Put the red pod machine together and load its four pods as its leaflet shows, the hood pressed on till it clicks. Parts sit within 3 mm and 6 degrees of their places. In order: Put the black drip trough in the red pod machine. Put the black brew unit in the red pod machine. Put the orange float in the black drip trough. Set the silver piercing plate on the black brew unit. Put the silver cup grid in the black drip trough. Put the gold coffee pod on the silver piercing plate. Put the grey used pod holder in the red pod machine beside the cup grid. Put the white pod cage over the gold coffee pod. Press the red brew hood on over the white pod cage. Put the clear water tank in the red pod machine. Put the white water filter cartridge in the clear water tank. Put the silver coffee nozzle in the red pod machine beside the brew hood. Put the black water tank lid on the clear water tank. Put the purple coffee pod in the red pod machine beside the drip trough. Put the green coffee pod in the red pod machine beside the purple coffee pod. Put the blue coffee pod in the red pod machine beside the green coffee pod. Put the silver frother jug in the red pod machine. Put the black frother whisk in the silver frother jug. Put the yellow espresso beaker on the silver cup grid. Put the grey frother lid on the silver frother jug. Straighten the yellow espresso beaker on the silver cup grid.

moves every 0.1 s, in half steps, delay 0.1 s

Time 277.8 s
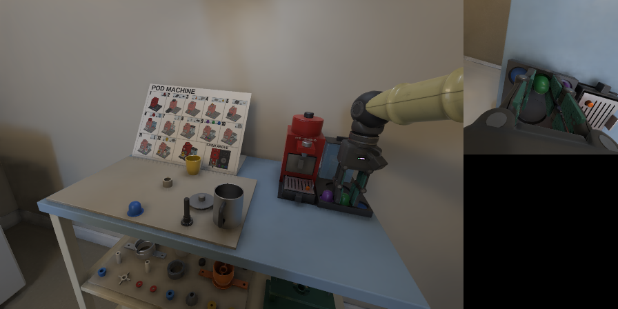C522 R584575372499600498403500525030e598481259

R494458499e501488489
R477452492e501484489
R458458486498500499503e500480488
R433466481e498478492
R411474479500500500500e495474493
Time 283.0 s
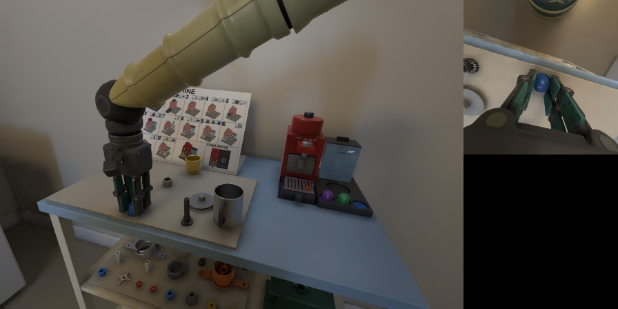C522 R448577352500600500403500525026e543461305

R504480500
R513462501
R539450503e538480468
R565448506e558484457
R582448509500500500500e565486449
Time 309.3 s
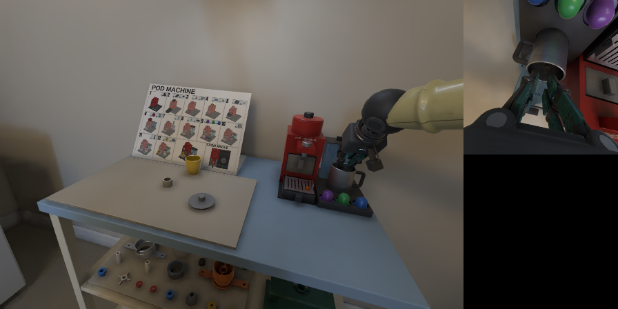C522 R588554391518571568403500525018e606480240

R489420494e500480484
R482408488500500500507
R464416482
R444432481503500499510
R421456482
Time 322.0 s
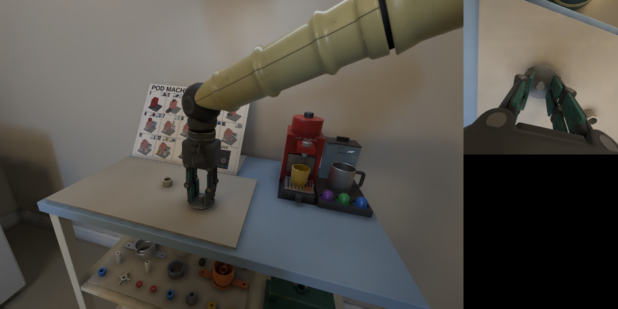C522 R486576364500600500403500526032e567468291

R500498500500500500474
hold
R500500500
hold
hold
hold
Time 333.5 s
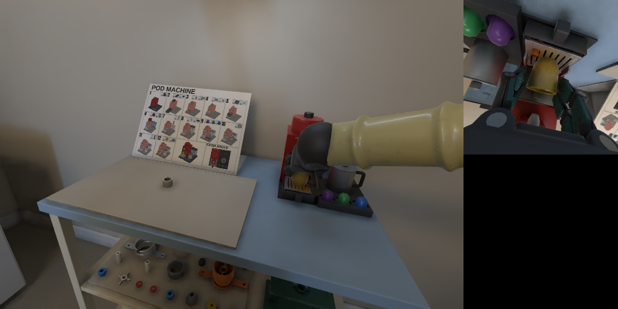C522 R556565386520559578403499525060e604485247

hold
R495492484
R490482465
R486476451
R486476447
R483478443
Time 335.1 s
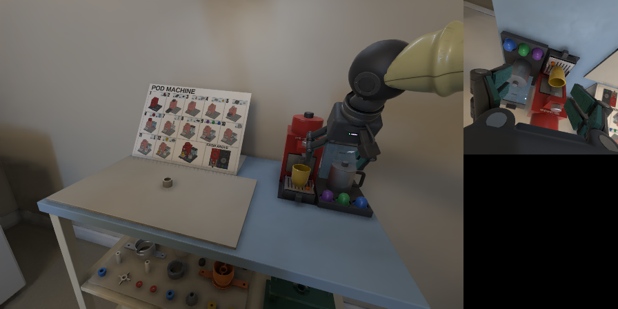C522 R566544366512585551403499525102e607473228

R538464498471502507500e488484525
R521478500481502506500
R506492501
hold
hold
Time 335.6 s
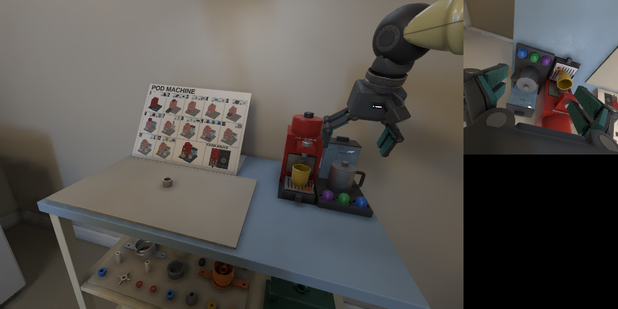C522 R574538365507594533403499526111e605469232

hold
hold
hold
hold
hold
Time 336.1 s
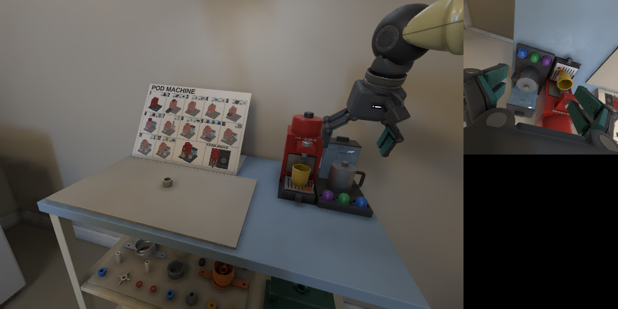C522 R574538366508594533403499526111e605469232

hold
hold
hold
hold
hold
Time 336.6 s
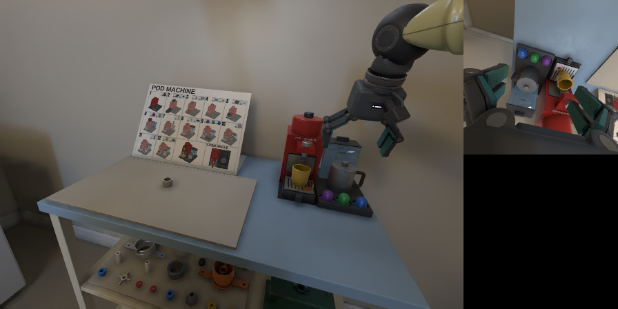C522 R574538366508594533403499526111e605469232

done
